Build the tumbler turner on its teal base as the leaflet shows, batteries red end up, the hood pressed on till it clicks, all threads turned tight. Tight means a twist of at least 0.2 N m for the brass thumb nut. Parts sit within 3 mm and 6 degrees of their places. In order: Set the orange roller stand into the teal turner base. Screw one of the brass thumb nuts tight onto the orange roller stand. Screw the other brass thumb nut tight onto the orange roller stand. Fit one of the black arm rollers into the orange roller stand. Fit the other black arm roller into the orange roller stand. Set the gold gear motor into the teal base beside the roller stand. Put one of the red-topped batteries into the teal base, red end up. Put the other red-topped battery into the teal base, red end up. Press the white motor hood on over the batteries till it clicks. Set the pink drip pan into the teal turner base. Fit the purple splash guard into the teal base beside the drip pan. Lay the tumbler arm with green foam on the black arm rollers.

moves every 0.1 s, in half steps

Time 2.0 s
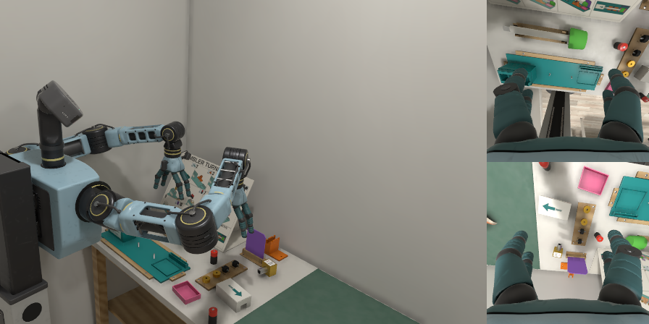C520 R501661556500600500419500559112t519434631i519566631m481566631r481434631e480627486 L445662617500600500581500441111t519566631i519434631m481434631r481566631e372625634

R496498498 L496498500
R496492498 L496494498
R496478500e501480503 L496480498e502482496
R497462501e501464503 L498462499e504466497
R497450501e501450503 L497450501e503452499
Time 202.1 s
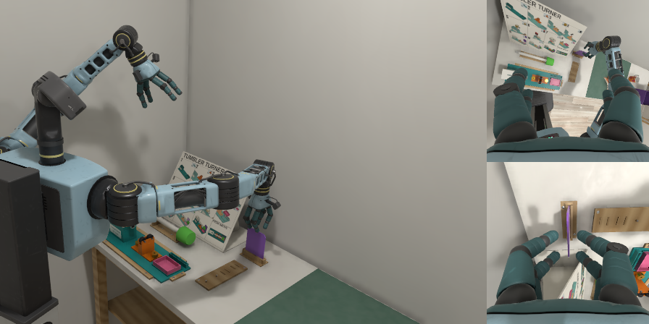C520 R525689607500600500430500429025t519479631i519521631m481521631r481479631e493625537 L435577612547587516581464453111t519566631i519434631m481434631r481566631e353581604

R492548497e498516509
R494538498
R496524499
hold
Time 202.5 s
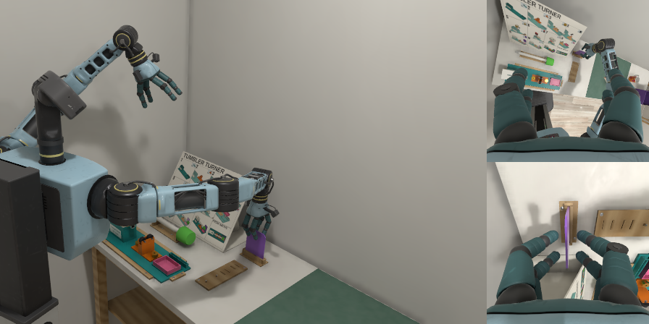C520 R525696607500600501431500428025t519479631i519521631m481521631r481479631e493627538 L436577612547587516581465453111t519566631i519434631m481434631r481566631e353580604

hold
R497500498
Rt500505500i500496500m500495500r500505500
hold
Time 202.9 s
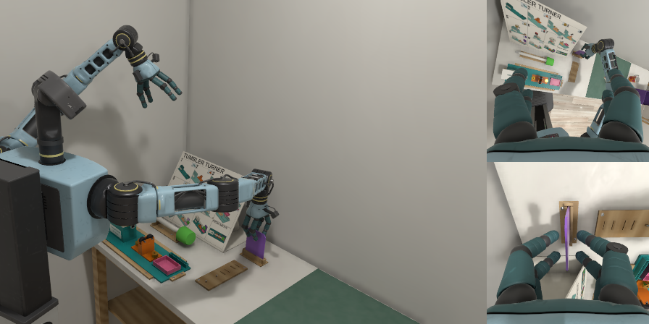C520 R525697607500600501431500428022t519481631i519520631m481519631r481481631e493627538 L435577612547587516581464453111t519566631i519434631m481434631r481566631e353580604

Rt500505500i500496500m500495500r500505500
Rt500505500i500496500m500495500r500505500
Rt500505500i500496500m500495500r500505500
Rt500505500i500496500m500495500r500505500
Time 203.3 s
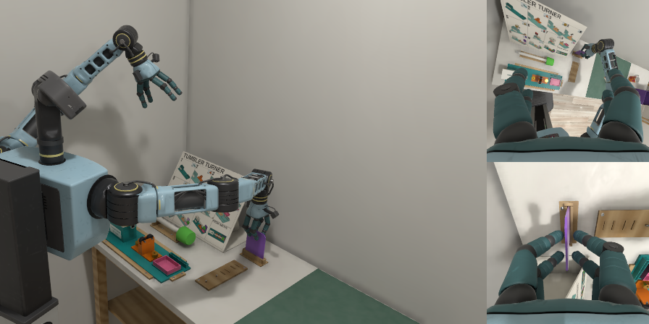C520 R525697607500600501431500428013t519487631i519516631m481514631r481486631e493627538 L435577612547587516581464453111t519566631i519434631m481434631r481566631e353580604

Rt500505500i500496500m500495500r500505500
Rt500505500i500496500m500495500r500505500
Rt500505500i500496500m500495500r500505500
Rt500505500i500496500m500495500r500505500
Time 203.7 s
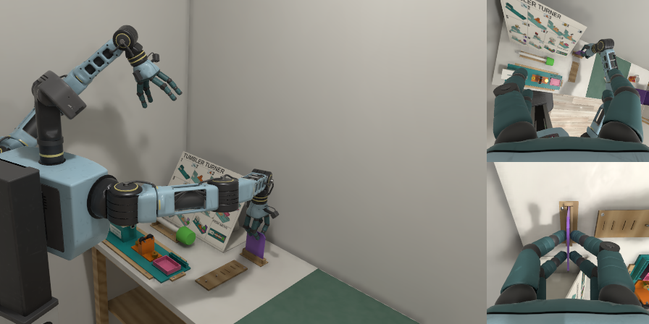C520 R525697607500600501431500428002t519493631i519511631m481509632r481492631e493627538 L435577612547587516581464453111t519566631i519434631m481434631r481566631e353580604

Rt500501500i500496501m500499500r500505500
Rt500500499i500495500r500501499
Rt500506497i500494497m500491496r500507496
Rt500511495i500487493m500483492r500514492
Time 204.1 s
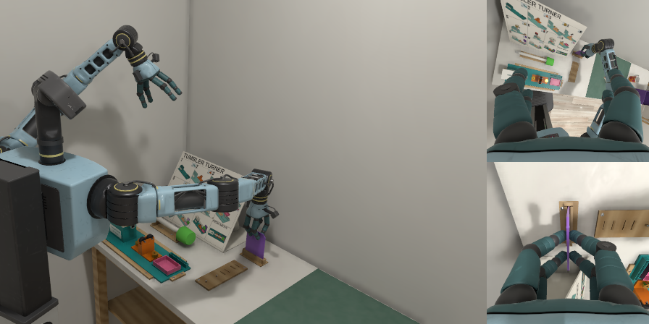C520 R525697607500600501431500428000t519493631i519509631m481508632r481493631e493627538 L435577612547587516581464453111t519566631i519434631m481434631r481566631e353580604

Rt500515493i500483490m500478488r500520489
Rm500479489
Ri500483491
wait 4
R498496496
R498496496498500499500
hold
hold
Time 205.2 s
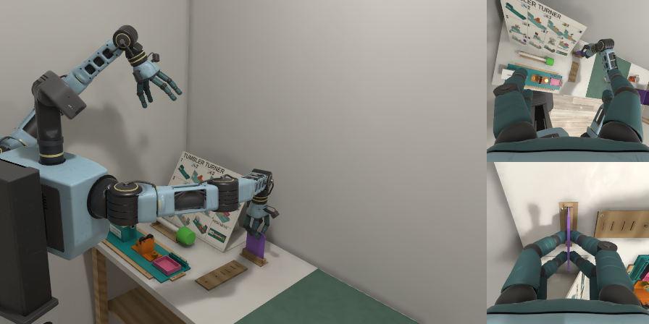C520 R525697607500600500431500428000t519495631i519508631m481508631r481494631e493627538 L435577612547587516581464453111t519566631i519434631m481434631r481566631e353580604

R497496498500500500500
hold
hold
R497474498
R491450498
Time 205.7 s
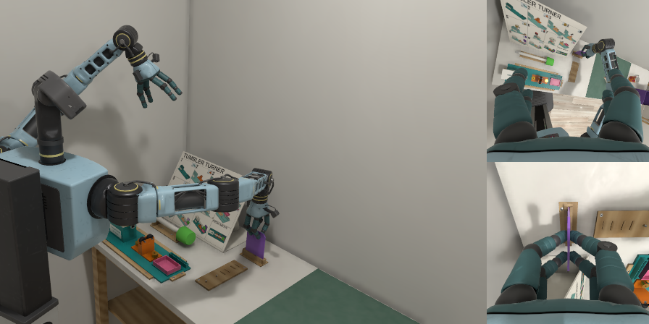C520 R525695607500600500431500428000t519495631i519508631m481508631r481494631e493627538 L436577612547587516581465453111t519566631i519434631m481434631r481566631e353580604

R468428493
R438424485
R406442475
R382466469501500498500e519476444
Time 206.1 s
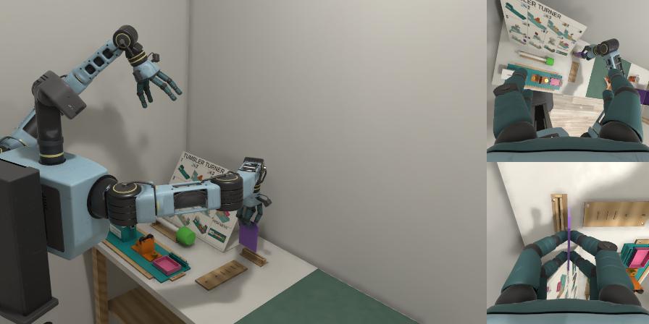C520 R515684604501600500431501428000t519495631i519508631m481508631r481494631e496622531 L435577612547587516581464453111t519566631i519434631m481434631r481566631e353580604

R367488465e515484448
R360502465t500512494i500482490r500518491e510490457
R359508464
R359512464499498502500
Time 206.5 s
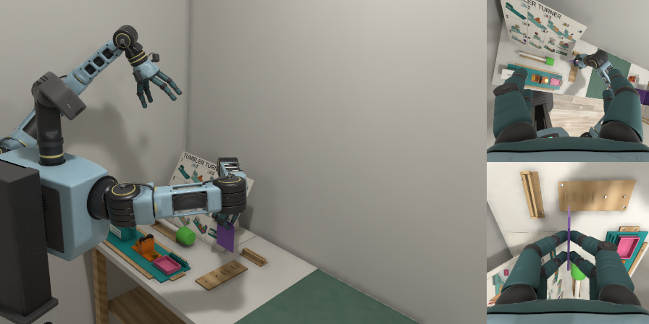C520 R493684599502600501431503428000t519495631i519508631m481507631r481494631e498619523 L435577612547587516581464454111t519566631i519434631m481434631r481566631e353581604

R359514464
R360514465500498500500
R360514465
R366514467e494494524
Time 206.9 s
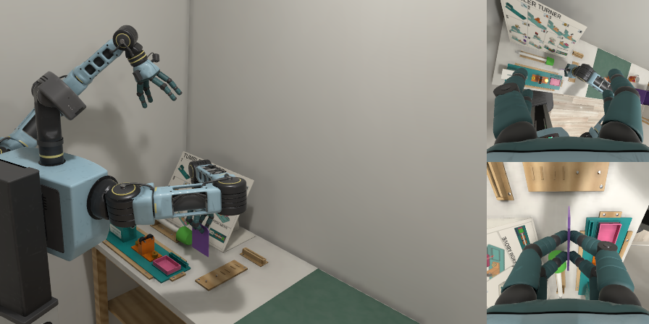C520 R471687593503600502431503427000t519495631i519508631m481507631r481494631e498620522 L435577612547587516581465453111t519566631i519434631m481434631r481566631e353581604

R381512471e494496528
R403510475e492498529
R434506481e494500521
R460504489
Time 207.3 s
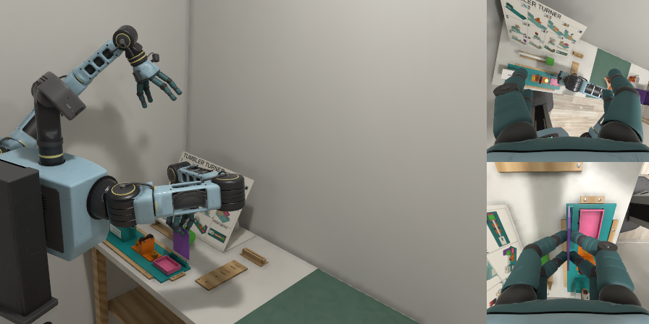C520 R457688590503600502431503427000t519495631i519508631m481507631r481494631e497619526 L435577612547587516581464454111t519566631i519434631m481434631r481566631e353581604

R479500494500500500500
hold
hold
hold
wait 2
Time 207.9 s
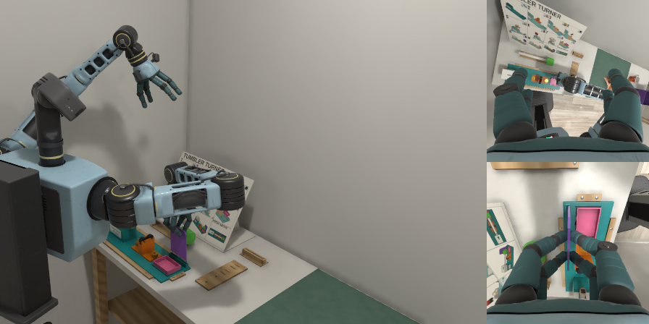C520 R455688590503600502431503427000t519495631i519508631m481507631r481494631e497619527 L435577612547587516581464453111t519566631i519434631m481434631r481566631e353581603

hold
hold
R498500499
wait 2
R499500502
R502502504499498502500
R504506505498498503500
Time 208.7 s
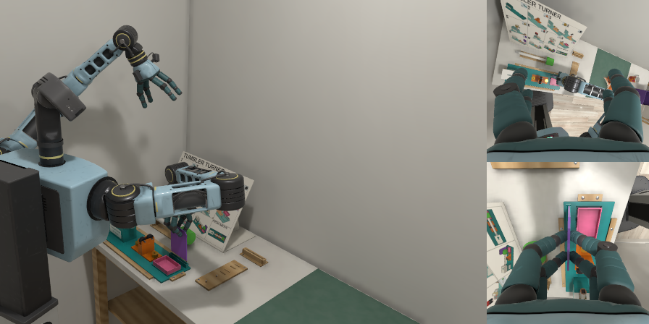C520 R456689590502600501432502427000t519495631i519508631m481507631r481494631e497619527 L435577612547587516581464453111t519566631i519434631m481434631r481566631e353581603

R504510505
R500512503
R497512500
R497514498
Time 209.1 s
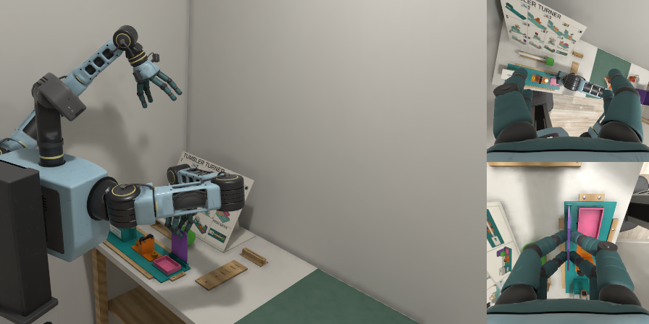C520 R456691591501600501432501427000t519495631i519508631m481507631r481494631e497620528 L435577612547587516581464453111t519566631i519434631m481434631r481566631e353581603

R498514499
R498514499
R497512500
R497514500
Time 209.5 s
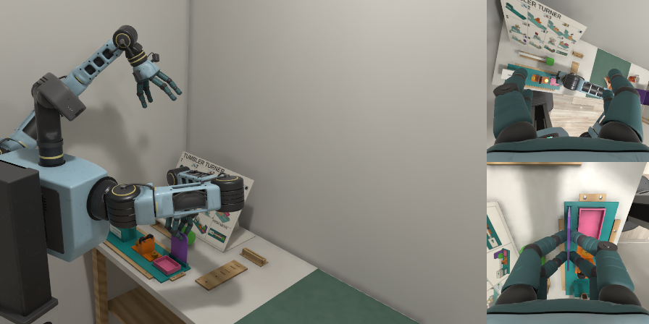C520 R456693591501600501432501427000t519495631i519508631m481507631r481494631e497621528 L435577612547587516581464453111t519566631i519434631m481434631r481566631e353581603

R502514501
R502512501
R502510501
R500508500
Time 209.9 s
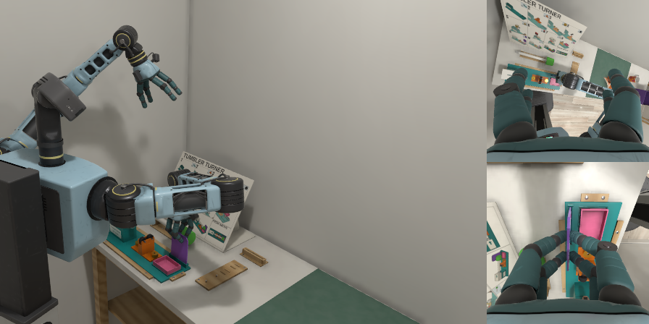C520 R456696591501600501432501427000t519495631i519508631m481507631r481494631e497622529 L435577612547587516581464453111t519566631i519434631m481434631r481566631e353581603

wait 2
Rt500509496i500486493m500485493r500514493
Rt500503499i500495498m500495498r500505498
Rt500499500i500501500m500501500r500499500
Rt500497500i500503500m500503500r500497500
Rt500495500i500505500m500505500r500495500
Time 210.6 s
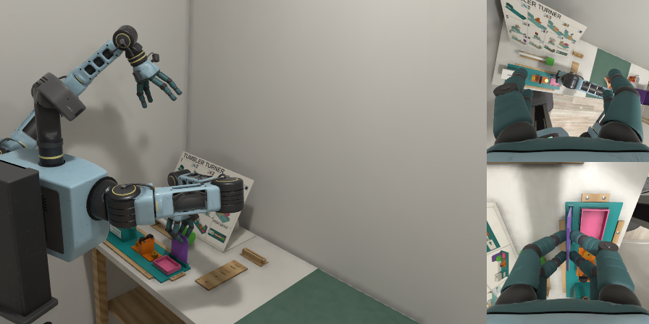C520 R457696591501600501432501427001t519493631i519510631m481509632r481492631e497622529 L435577612547587516581464453111t519566631i519434631m481434631r481566631e353581603

Rt500490500i500509500m500508500r500491500
Ri500507500
Rt500495500i500503500m500504500r500495500
hold
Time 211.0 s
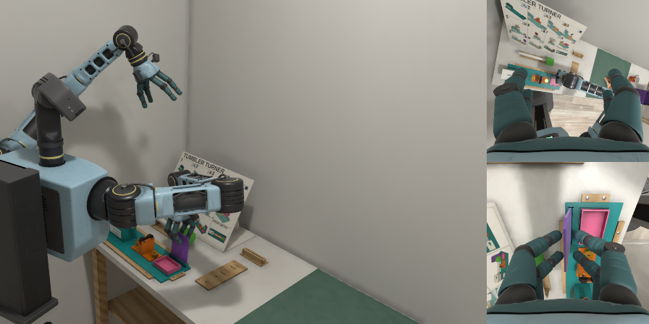C520 R457696591501600501432501427017t519484631i519517631m481516632r481484631e497623529 L435577612547587516581464453111t519566631i519434631m481434631r481566631e353581603

hold
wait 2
R499498502498500503500
R500496503494502508500
R500496503491502511500
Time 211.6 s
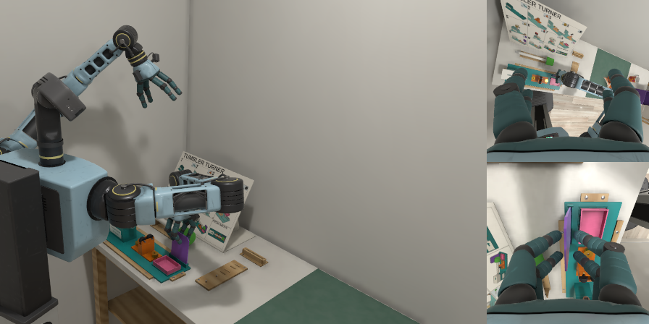C520 R457696591499600499432498427016t519484631i519516631m481516632r481484631e497623529 L435577612547587516581464453111t519566631i519434631m481434631r481566631e353581603

R500496503491502511500
R500496500492502507500
R500496500
hold
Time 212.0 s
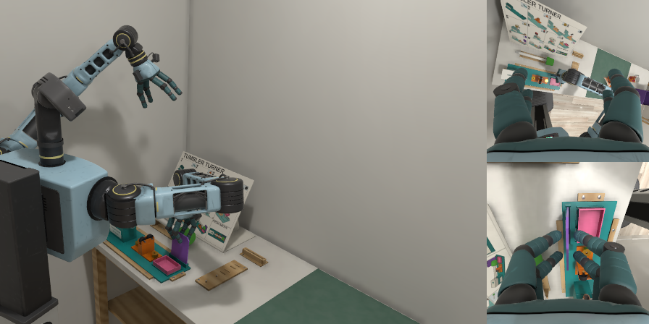C520 R457696591495600495431492428016t519484631i519516631m481516632r481484631e496623529 L435577612547587516581464453111t519566631i519434631m481434631r481566631e353581603

R497498500499500502500
R497498500
R498498499t500505500i500496501m500494500r500505500
hold
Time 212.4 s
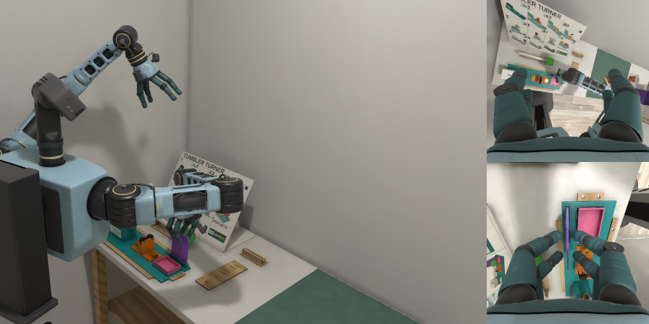C520 R457695592494600494431492428013t519486631i519515631m481514632r481486631e496623530 L435577612547587516581464453111t519566631i519434631m481434631r481566631e353581603

R498498499t500505500i500495500m500494499r500505500
Rt500505500i500494500m500494500r500505500
Rt500505500i500494500m500494500r500505500
Rt500505500i500495500m500495500r500505500
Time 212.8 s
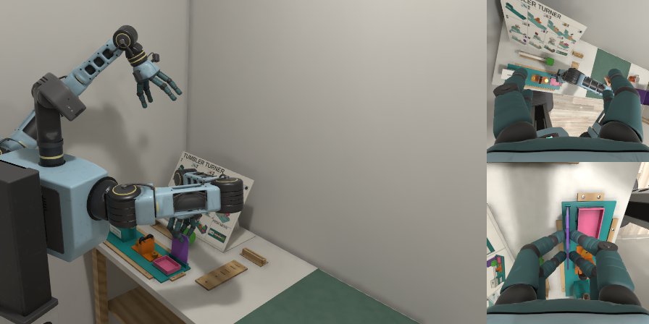C520 R457695592494600494431492428001t519491631i519509631m481508632r481491631e496623530 L435577612547587516581464453111t519566631i519434631m481434631r481566631e353581603

Rt500503500i500494500m500499500r500505500
Rt500505498i500493497m500492496r500507497
Rt500509495i500486493m500484492r500514493
Rt500513493i500481489m500479488r500519489
Rr500518490
Rt500511494
hold
Rm500481490
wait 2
R497476498
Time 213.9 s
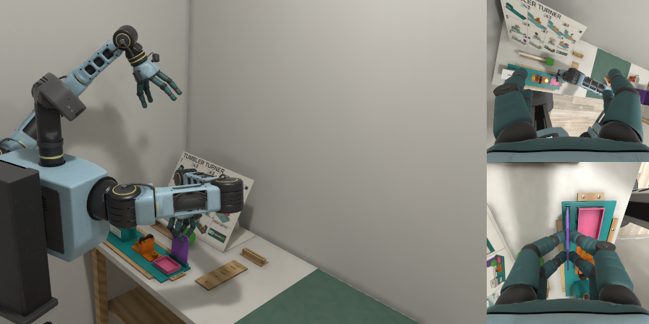C520 R457695592494600494431492428000t519493630i519507631m481507631r481493631e496623530 L435577612547587516581464453111t519566631i519434631m481434631r481566631e353581603

R495458496501500498500
R491454493505500494500
R487466490510500490500
R487480490510500490500
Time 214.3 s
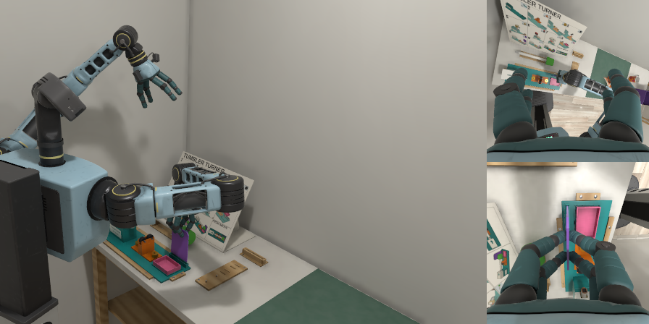C520 R456689591496600497431495428000t519493630i519507631m481507631r481493631e497621528 L435577612547587516581464453111t519566631i519434631m481434631r481566631e353581603

R491490493508500493500
R494496495
hold
hold
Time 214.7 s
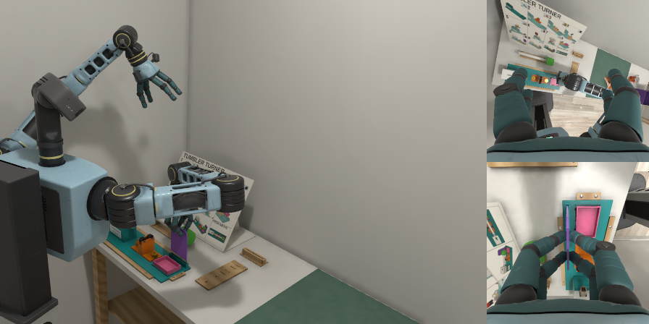C520 R456688590499600500431500428000t519493630i519507631m481507631r481493631e497620527 L435577612547587516581464453111t519566631i519434631m481434631r481566631e353581603

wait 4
R497500500
R497502500
R497506500
R497510500e498496506
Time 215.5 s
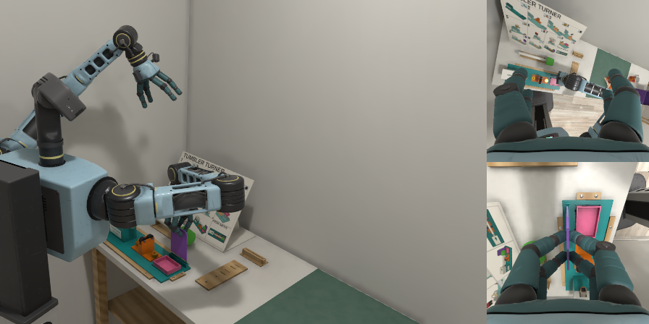C520 R455689590499600500431499428000t519493630i519507631m481507631r481493631e497621527 L435577612547587516581464453111t519566631i519434631m481434631r481566631e353581603

R497512500
R497514500
R498514499
R498514499
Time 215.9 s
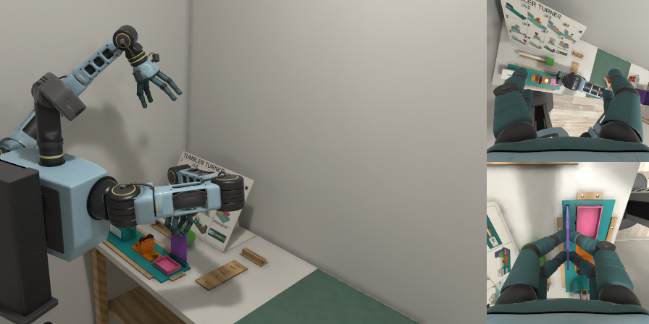C520 R455692590499600500431499428000t519493630i519507631m481507631r481493631e497621528 L435577612547587516581464454111t519566631i519434631m481434631r481566631e353581603

R498512499
R497514500
R499514502
R500514503
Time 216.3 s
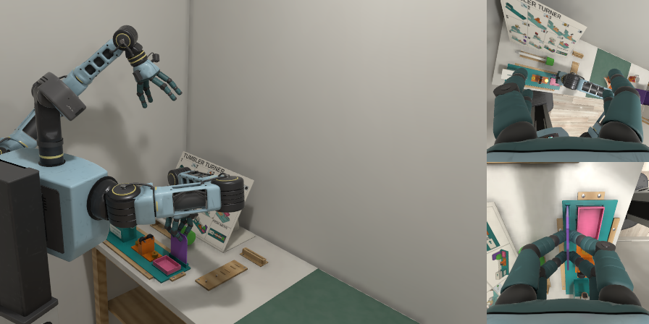C520 R456694591499600500431499428000t519493630i519507631m481507631r481493631e497622528 L435577612547587516581464453111t519566631i519434631m481434631r481566631e353581603

R502512501
R500508500
hold
R497502500
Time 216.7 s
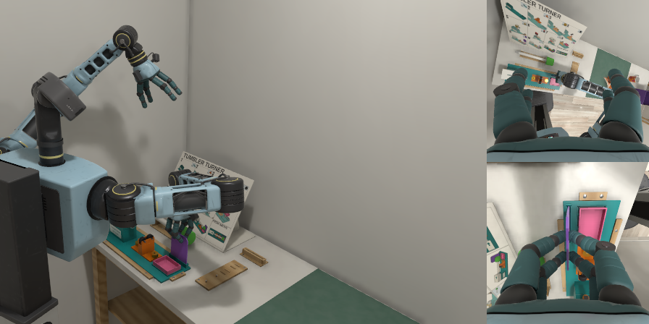C520 R456696591499600500431499428000t519493630i519507631m481507631r481493631e497622528 L435577612547587516581464453111t519566631i519434631m481434631r481566631e353581603

hold
hold
R497498500
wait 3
Rt500510496i500484491m500482491
R498500499t500505498i500492496m500491496r500509496
Rt500499500i500501500m500501500r500499500
Rt500498500i500502500m500502500r500498500
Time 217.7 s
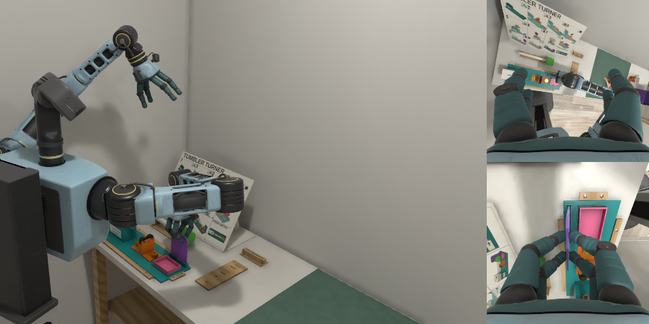C520 R456696591499600500431499428000t519492631i519508631m481508631r481492631e497622529 L435577612547587516581464453111t519566631i519434631m481434631r481566631e353581603

Rt500496500i500504500m500504500r500496500
Rt500492500i500508500m500508500r500492500
Rt500492500i500508500m500508500r500492500
Rt500495500i500505500m500505500r500495500
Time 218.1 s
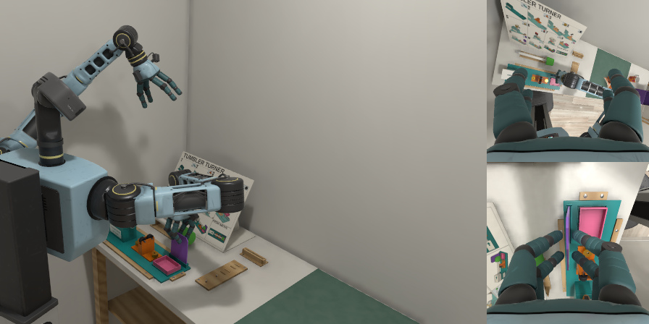C520 R456696591499600500431499428015t519484631i519515631m481515631r481485631e497622529 L435577612547587516581464454111t519566631i519434631m481434631r481566631e353581603

Rt500499500
hold
hold
R497474498
R496448502
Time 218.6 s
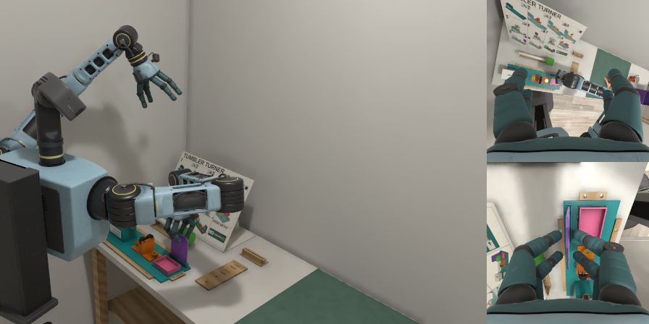C520 R456694591499600500431500428015t519484631i519516631m481516631r481484631e497622528 L435577612547587516581464453111t519566631i519434631m481434631r481566631e353581603

R490420520
R481410544t500494500i500506500m500506500r500494500
R467438578498500499500t500492500i500508500m500508500r500492500
R456480605e450488603
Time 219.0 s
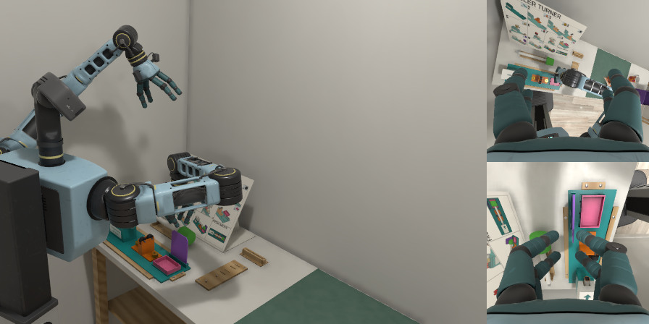C520 R453682599499600500431499428026t519479631i519521631m481521631r481479631e495618533 L435576612547587516581465453111t519566631i519434631m481434631r481566631e353581603

R450522620e435506619
R449546625e426518615
R449560625
R450564623
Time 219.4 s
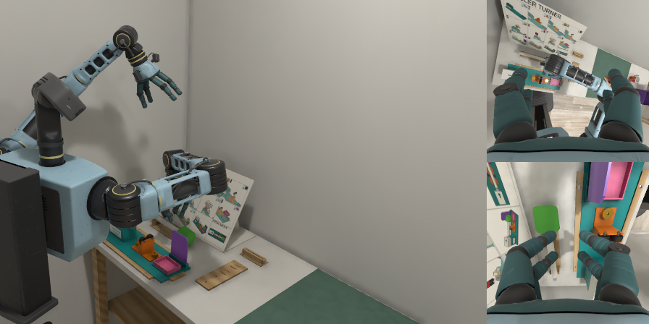C520 R445689620499600498431498428031t519476631i519524631m481524631r481476631e483620552 L435577613547587516581465453111t519566631i519434631m481434631r481566631e353581603

R450566620504502498500
R452564617
R457558604
R464548586
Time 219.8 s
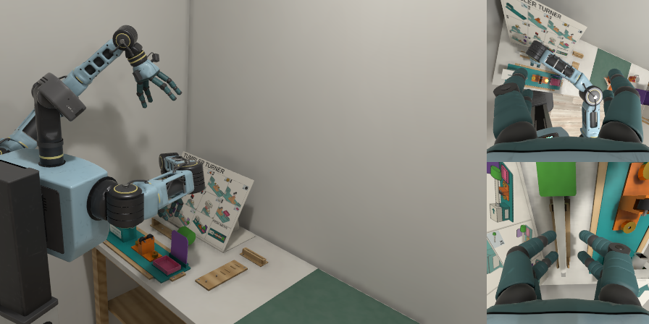C520 R438699639500600498430498428031t519476631i519524631m481524631r481476631e466628567 L435577613547587516581464454111t519566631i519434631m481434631r481566631e353581603

R476532557
R485520532
hold
hold
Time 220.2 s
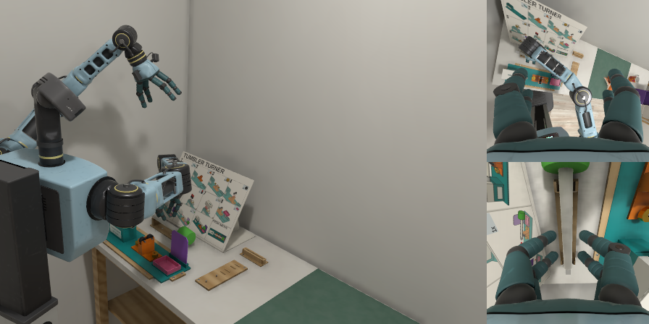C520 R435702644500600499430499428031t519476631i519524631m481524631r481476631e455632572 L435576612547587516581464453111t519566631i519434631m481434631r481566631e353581603

hold
hold
hold
R500516500
R500534500501498498500
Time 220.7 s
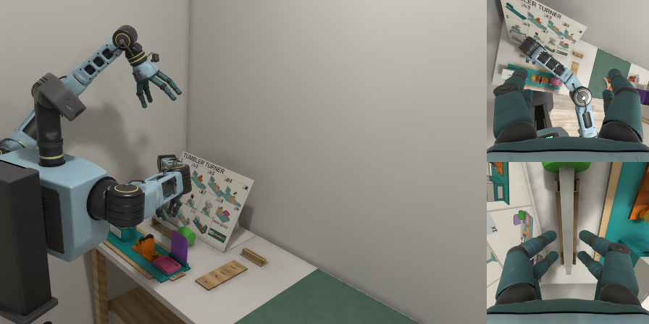C520 R436703645500600500430500428031t519476631i519524631m481524631r481476631e455632572 L435577612547587516581464454111t519566631i519434631m481434631r481566631e353581603

R500548500
R498550499
R500538497
R498524496
